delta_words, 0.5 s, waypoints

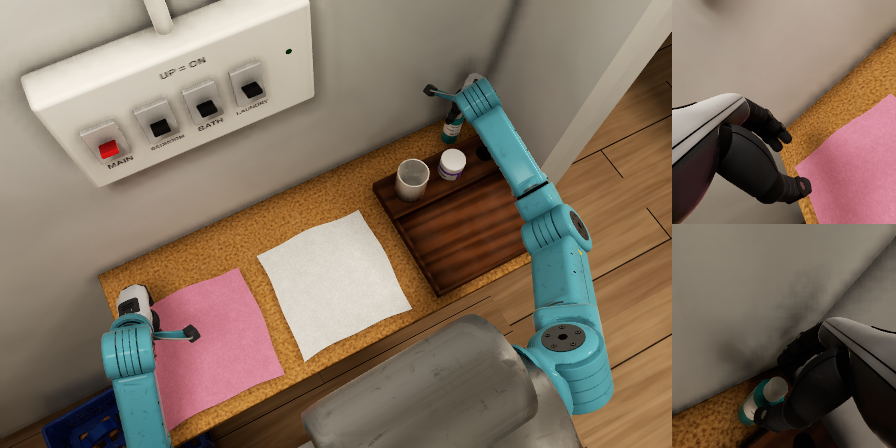R 269 1090 748, -18 98 11, 54 1 84, 56, tips 15 11 125, 21 82 126, 4 81 126. L -330 1050 267, 0 100 0, 46 0 -89, 46, tips 15 -16 125, 21 -78 125, 4 -77 125. Base. Camera 1214, 0 92 40, 100 0 0

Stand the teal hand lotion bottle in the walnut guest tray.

R right 1 down 46 away 1 tipaway 1 close 9t500507499i500494499m500497499 L right 0 open 1t500500500i500500501m500500501 B500500500
